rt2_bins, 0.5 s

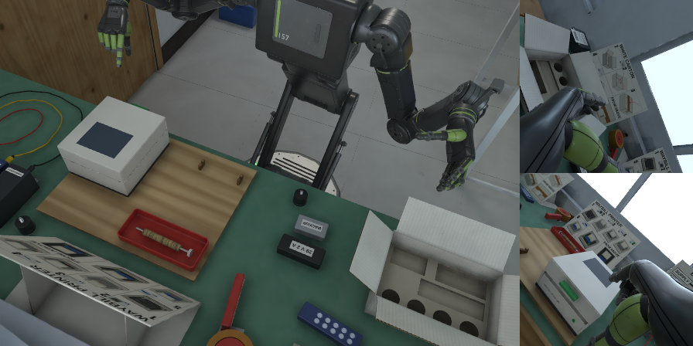R 354 -425 219, 32 19 -93, 80 46 37, 71, tips 15 -12 123, 15 103 124, 6 44 74, -10 40 65, -21 39 59. L 350 446 311, 83 -55 1, -52 -78 35, 96, tips 15 12 123, 21 -106 124, 4 -106 125, -13 -107 122, -28 -104 102. Base. Camera 1064 369 1004, -55 -26 -79, -49 87 5

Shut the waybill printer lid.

1 128 128 128 128 128 128 68 128 128 128 128 128 128 128 128 128 128 128 128 128 128 128 128 128 128 128 128 128 0 128 128 128 128 128 128 128 128 128 128 128 128 128 128 128 128 128 128
